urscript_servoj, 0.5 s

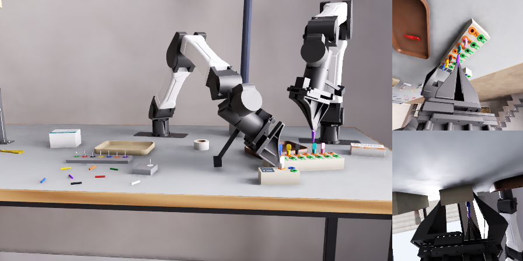R joints 40 46 72 37 41 -58, 392 116 22, -27 75 -60, -94 -34 0, 60. L joints 15 -2 109 59 82 -31, 333 223 107, 19 -20 -96, 74 68 1, 2. Camera 1327 127 306, -95 -22 -21, -22 98 -1
servoj([0.7028, 0.7977, 1.2645, 0.6477, 0.7242, -1.0148]) # right
rq_move(52) # right
servoj([0.2699, -0.0368, 1.9024, 1.0370, 1.4328, -0.5405]) # left
rq_move(248) # left

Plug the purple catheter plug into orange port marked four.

rq_move(86) # right
servoj([0.3234, 0.0164, 1.9457, 0.9501, 1.4470, -0.4706]) # left
rq_move(255) # left
